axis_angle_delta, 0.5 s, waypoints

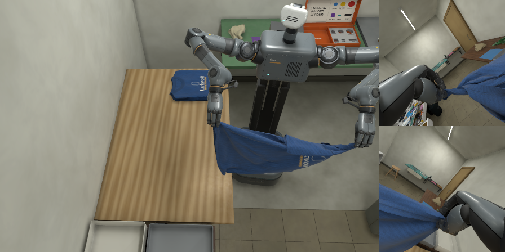R 594 -321 579, 38 0 -92, 92 0 38, 2, tips 16 38 124, 24 56 125, 6 57 126, -13 49 121. L 599 304 544, 37 -1 -93, -93 1 -37, 0, tips 19 -47 122, 25 -63 123, 6 -54 127, -13 -54 121. Base. Camera 1447 -250 1758, -57 -13 -81, -16 99 -5

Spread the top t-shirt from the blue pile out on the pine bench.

right position: 0.1 -0.1 0.0; rotation: 0.42 0.46 0.78 0.1; gripper: 0.0; thumb: 0.4 2.9 -1.4; index: -0.2 -1.7 -0.7; middle: 0.0 -1.2 -0.5; ring: 0.0 0.0 0.0
left position: 0.1 -0.1 0.0; rotation: 0.16 0.78 0.61 0.1; thumb: 0.2 -2.4 -1.3; index: 0.0 0.8 -0.3; middle: 0.0 1.3 -0.7; ring: 0.0 0.0 0.0
base: 7.9 0.0 0.0
